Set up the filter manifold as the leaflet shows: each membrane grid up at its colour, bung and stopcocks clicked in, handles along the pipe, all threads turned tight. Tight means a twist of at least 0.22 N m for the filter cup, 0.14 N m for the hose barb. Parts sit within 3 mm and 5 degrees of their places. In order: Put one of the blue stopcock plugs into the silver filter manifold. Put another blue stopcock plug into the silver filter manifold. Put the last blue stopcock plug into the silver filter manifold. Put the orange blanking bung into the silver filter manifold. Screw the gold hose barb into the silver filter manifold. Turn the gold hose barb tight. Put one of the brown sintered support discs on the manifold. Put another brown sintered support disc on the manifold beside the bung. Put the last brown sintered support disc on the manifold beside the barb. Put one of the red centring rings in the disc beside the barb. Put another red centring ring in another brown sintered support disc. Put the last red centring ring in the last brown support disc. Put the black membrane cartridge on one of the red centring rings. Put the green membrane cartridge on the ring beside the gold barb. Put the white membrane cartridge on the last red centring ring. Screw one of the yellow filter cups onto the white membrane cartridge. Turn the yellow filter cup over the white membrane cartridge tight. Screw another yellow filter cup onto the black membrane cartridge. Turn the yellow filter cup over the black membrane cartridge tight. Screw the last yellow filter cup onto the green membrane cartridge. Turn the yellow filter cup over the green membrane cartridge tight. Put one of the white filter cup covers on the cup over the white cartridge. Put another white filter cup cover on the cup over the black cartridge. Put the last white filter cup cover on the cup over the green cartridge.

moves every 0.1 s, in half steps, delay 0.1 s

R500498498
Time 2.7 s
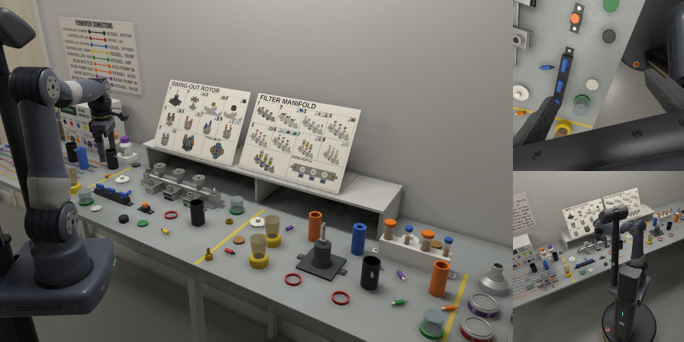C525 R375649605500600500504500400110e366568523

B500500503
B499502510
B499504519
B498505529
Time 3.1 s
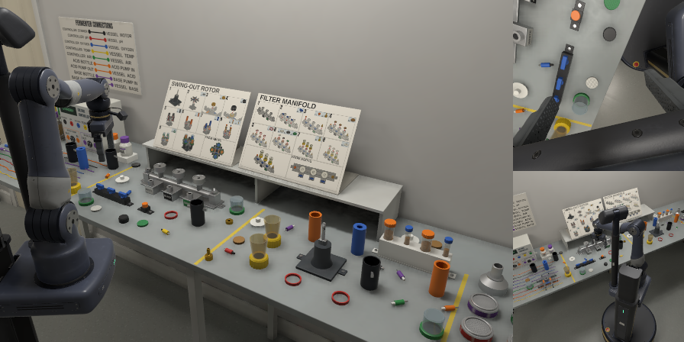C525 R372649606500600500506500400110e366568523

B498506539
B497508548
R500500498 B497510555
B496510561
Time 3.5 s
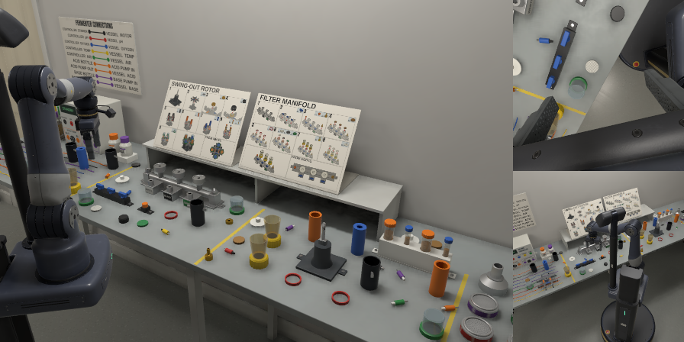C525 R358649611500600500518500402110e363568528

B495511569
B495512572
B495513577
B495513578
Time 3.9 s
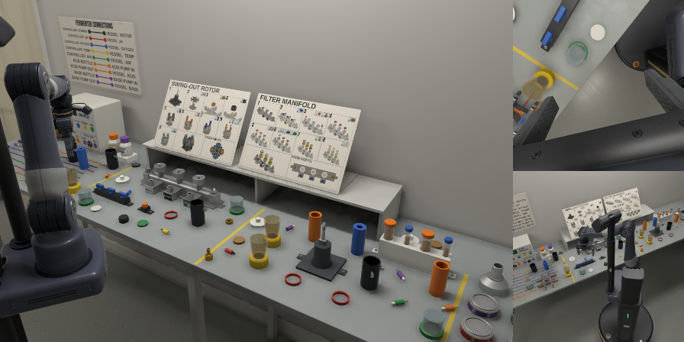C525 R334649615500600500539500408110e356568535

B495513580
B495513579
B495513576
B495513574
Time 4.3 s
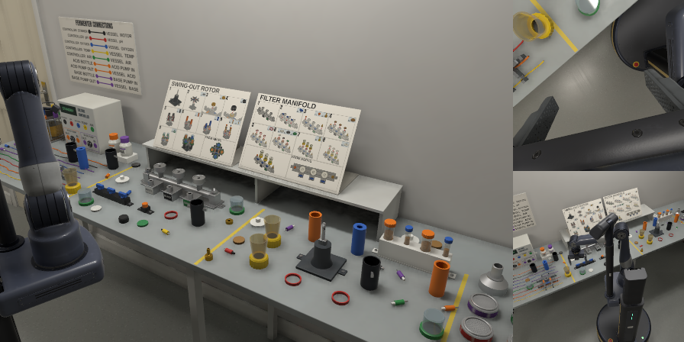C525 R305649614500600500560500420110e346568541

B495512570
B495511566
B496510560
B497509552
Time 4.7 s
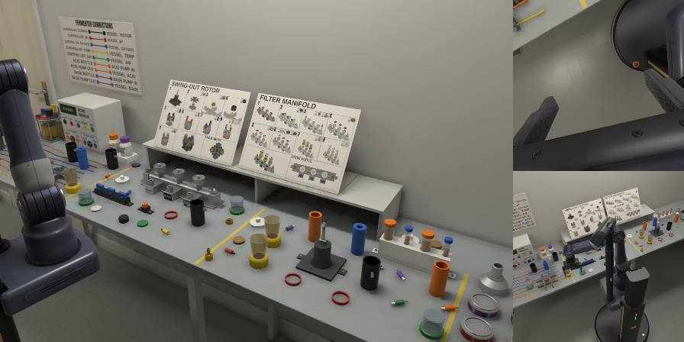C525 R281649607500600500575500434110e336568545

B497507545
B498506535
B499504525
B499503516
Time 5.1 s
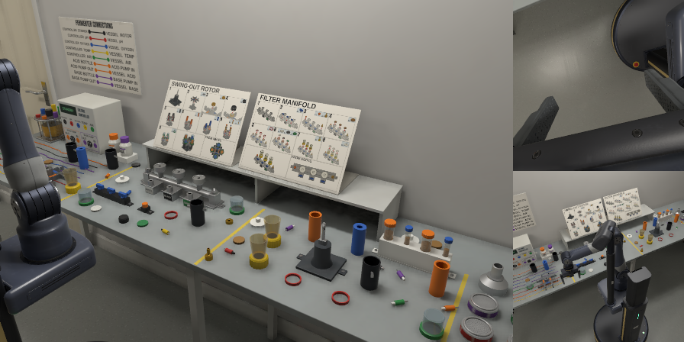C525 R268649600500600500583500444110e330568546

hold
hold
hold
hold
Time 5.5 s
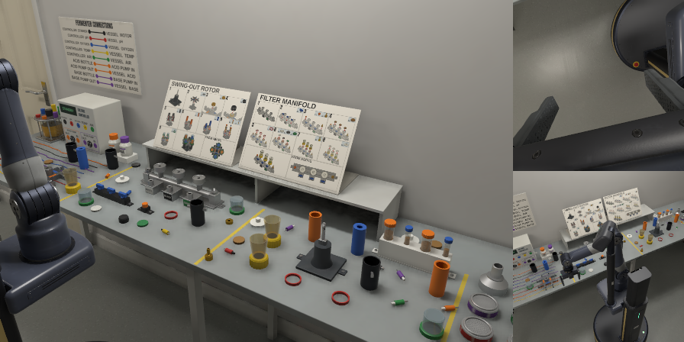C525 R266649599500600500584500446110e328568546

hold
R511502504500500500460
R524508513500500500460
R546514526500500500460
R562520536500500500460
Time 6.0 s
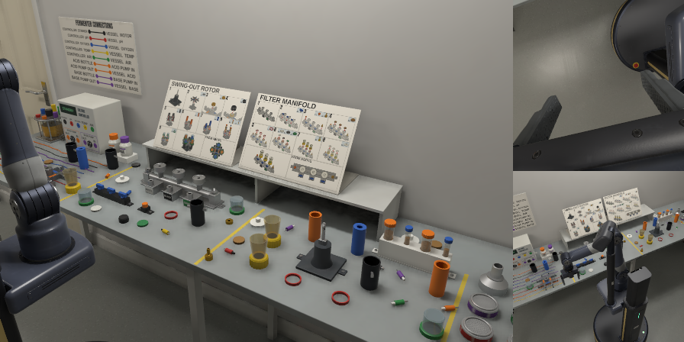C525 R268650601500600500584500446097e329568546

R574526545500500500464
R582528548
R585530551
R586530549
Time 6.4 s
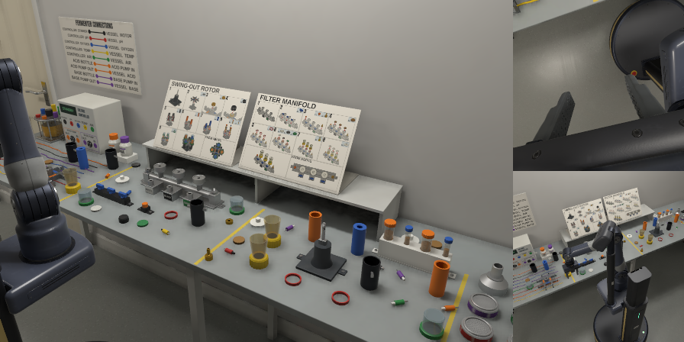C525 R284655610499600500584500446061e332568547

R585530551
R585530551
R585532551
R583532551502500500500
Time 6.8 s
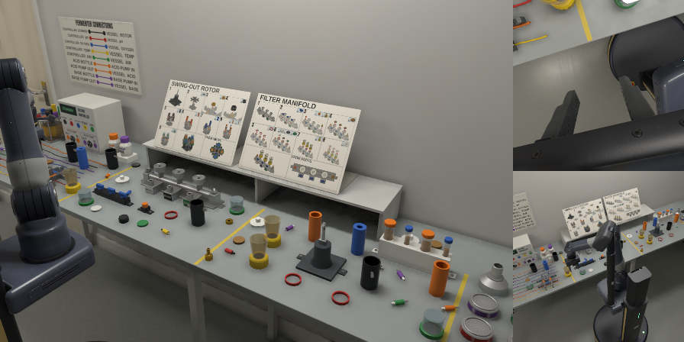C525 R302662622499600500584500446052e333568551

R581534550
R583538551
R581540550
R579544550
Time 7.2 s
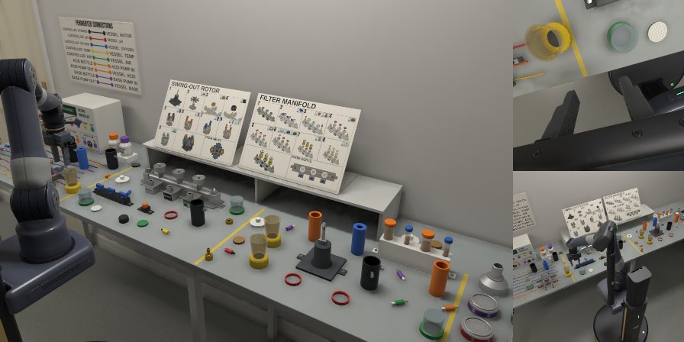C525 R321670633499600500584501446052e335570560

R576550547
R572556544
R560562535
R544562526
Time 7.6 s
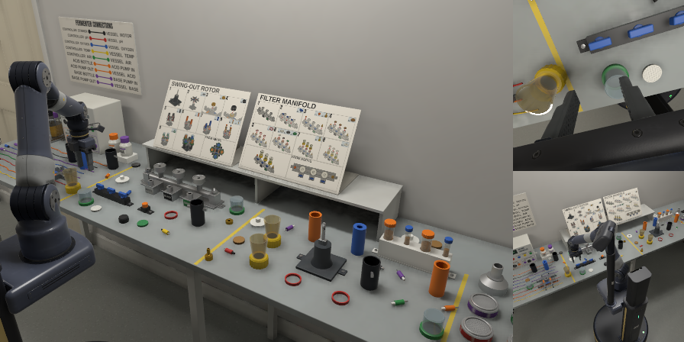C525 R337682643499600500584501446052e339575573

R523546515
R511530504
R504514499
R500504498
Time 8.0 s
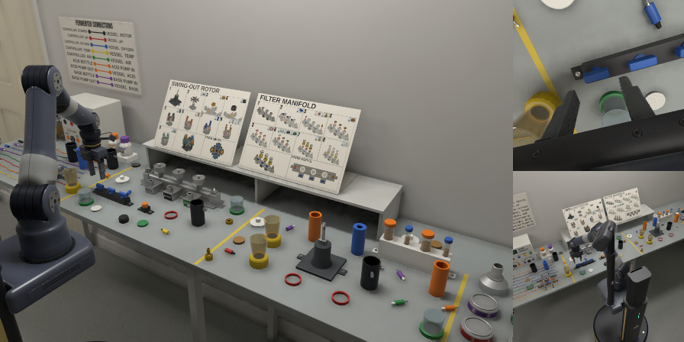C525 R344692647499600500584501446052e342579582

hold
hold
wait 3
R501496496
hold
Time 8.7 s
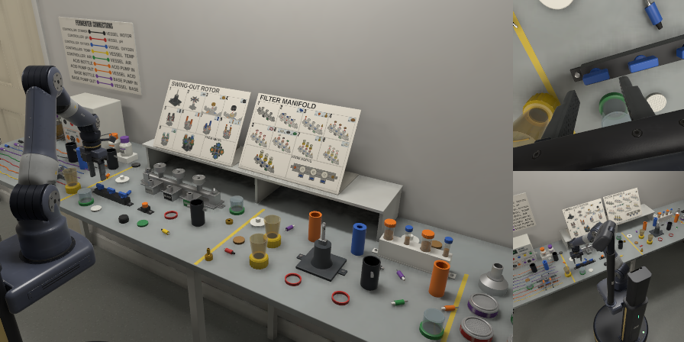C525 R344693647499600501584501446052e342579582

R500498498
hold
hold
R502512500
R502524502
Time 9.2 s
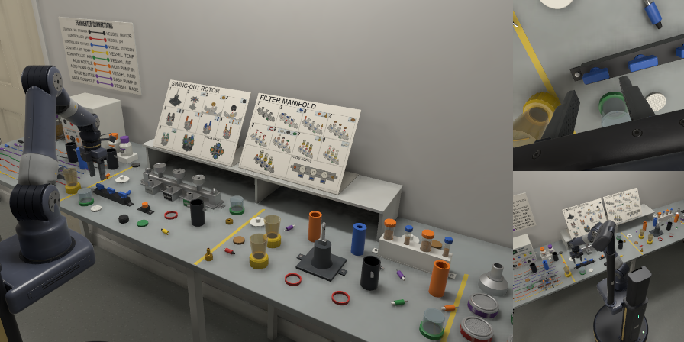C525 R344693647499600501584501446052e342579582

R501538504
R499546504
R500540500500498500500
R500526498
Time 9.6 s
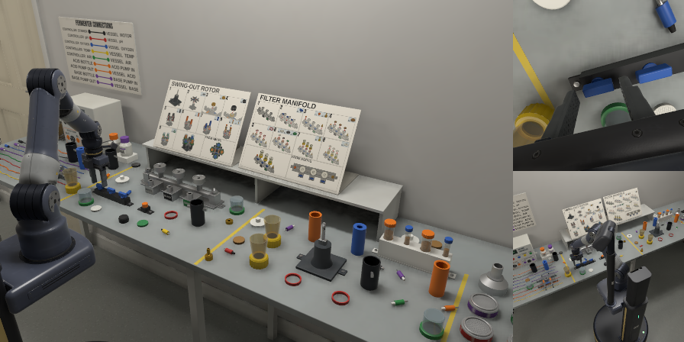C525 R344702648499600500584501446052e342583587

hold
R500502498
R500498498500500500476
hold
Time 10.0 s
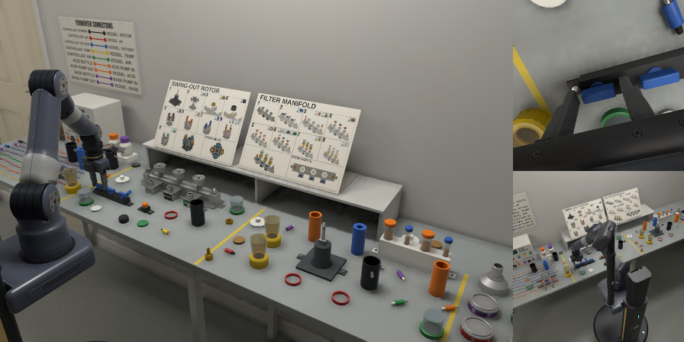C525 R344704648499600500585501447052e342584590

hold
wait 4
R502500498
hold
hold
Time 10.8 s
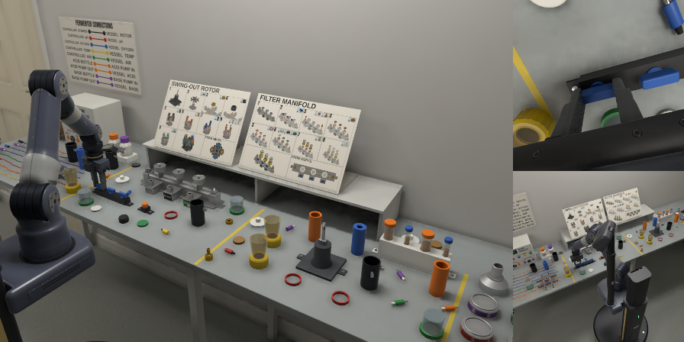C525 R344704649499600500585501447037e342584590

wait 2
R500488498
R500474498
R504452499
R515434499
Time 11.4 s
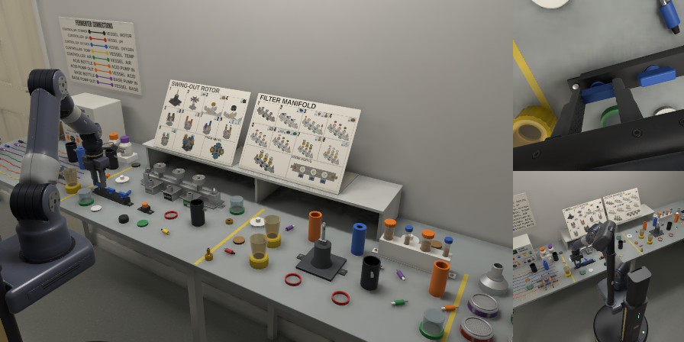C525 R344702649499600500585501447037e342583588

R537428500
R561434503
R581452505500502500500
R593470506
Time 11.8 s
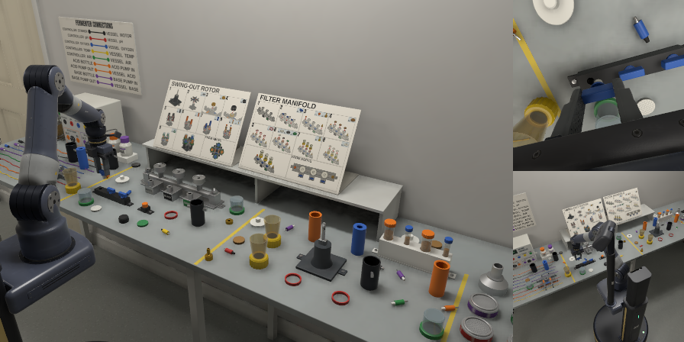C525 R351687649499600500585501447037e345579580

R599484505
R601494505
R599500505
R597502505
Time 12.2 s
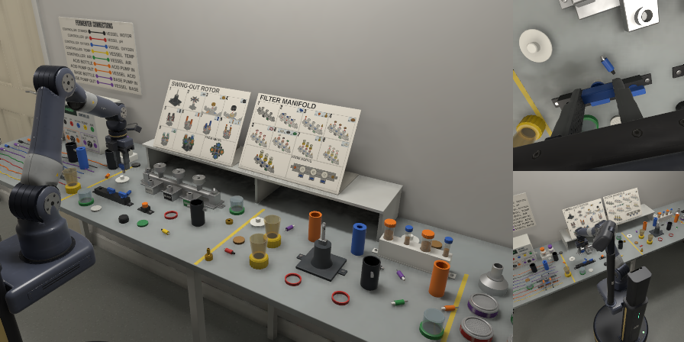C525 R373683650499600501584501446037e353580581

R589504505
R575508504
R551512501
R529512500
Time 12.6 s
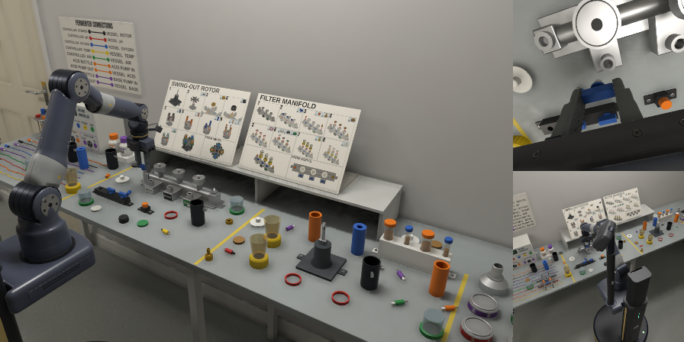C525 R392684651499600500584501446037e362584584

R512506501
hold
hold
hold
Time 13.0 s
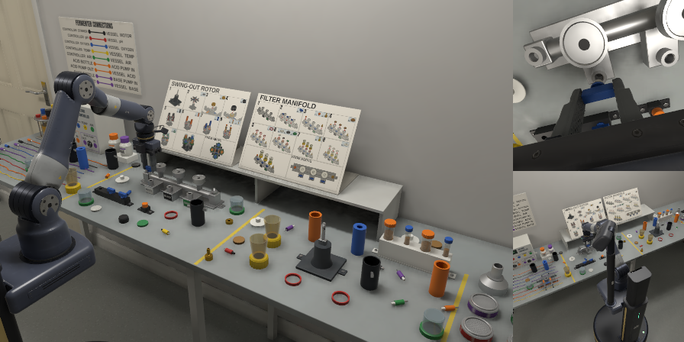C525 R396686652500600500584501446037e364585585

R499508496
R499518494
R499522494
R501520496
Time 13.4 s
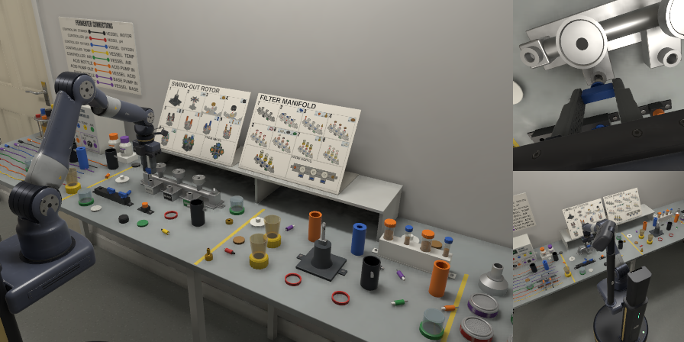C525 R396689651500600500584501446037e364586586

R500520498
R500518498
R498518498
R500518498
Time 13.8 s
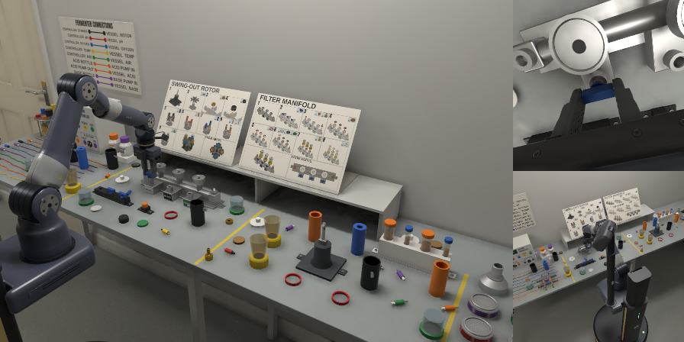C525 R396693651500600501584501446037e365587587

R500518498
R500518498
R500518498
R500524498
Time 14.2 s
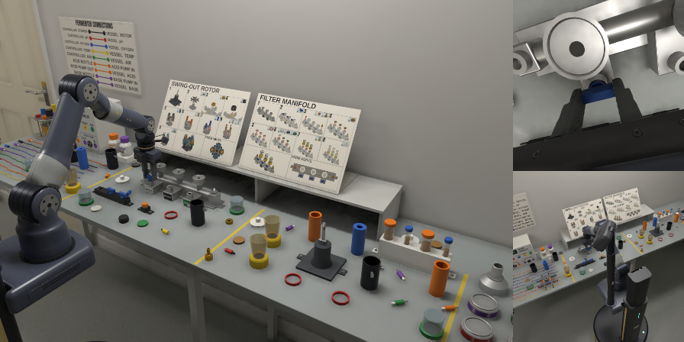C525 R396696651500600501584501446037e366588589

R500524498
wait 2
R500516498
R500510498
R500502498
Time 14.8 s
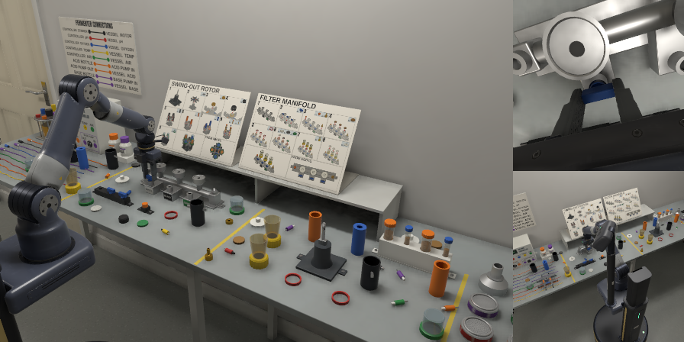C525 R396696651500600501584501446037e366589589

R500496498
hold
R500494498
hold
hold
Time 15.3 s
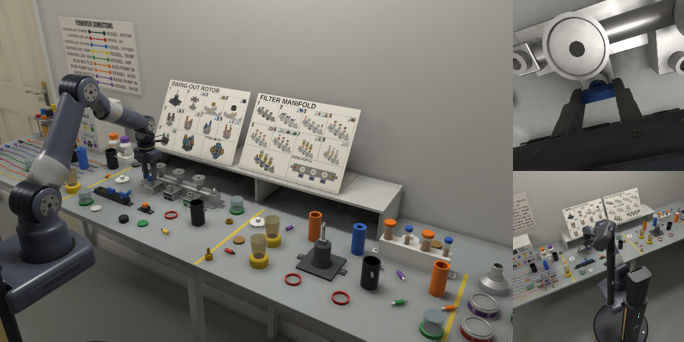C525 R396696651500600500584501446037e366588589

R500494498500500500515
hold
hold
hold
hold
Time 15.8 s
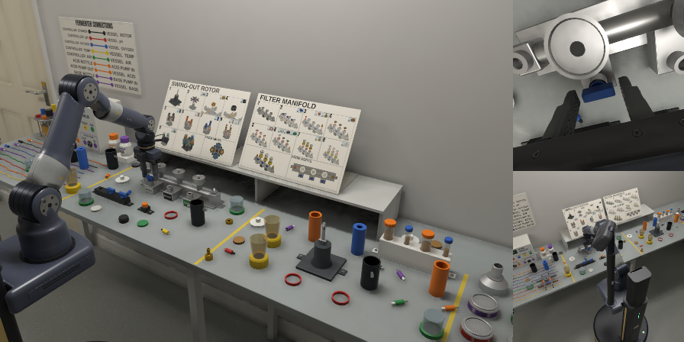C525 R396695651500600500584501446052e366588589

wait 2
R500486498
R497472497
R480456490
R457448482
